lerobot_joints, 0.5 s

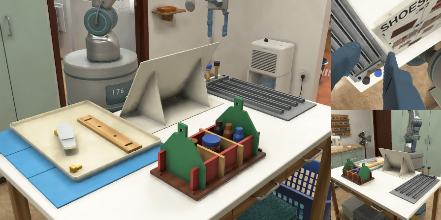R joints -43 17 107 -8 57 -85, 408 311 1146, 7 -9 -99, -73 -68 1, 42. Torso joints 264. Base. Camera 1523 -845 1513, -71 57 -41, 63 78 -1
{"j1.pos": -43.0, "j2.pos": 16.7, "j3.pos": 107.0, "j4.pos": -8.2, "j5.pos": 57.1, "j6.pos": -85.5, "grip.pos": 47, "t1.pos": 264.4, "forward.pos": 0.0, "left.pos": 0.0, "turn_left.pos": 0.0}

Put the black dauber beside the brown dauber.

{"j1.pos": -54.3, "j2.pos": 23.9, "j3.pos": 108.7, "j4.pos": -7.3, "j5.pos": 49.1, "j6.pos": -74.4, "grip.pos": 47, "t1.pos": 264.5, "forward.pos": 0.0, "left.pos": 0.0, "turn_left.pos": 0.0}
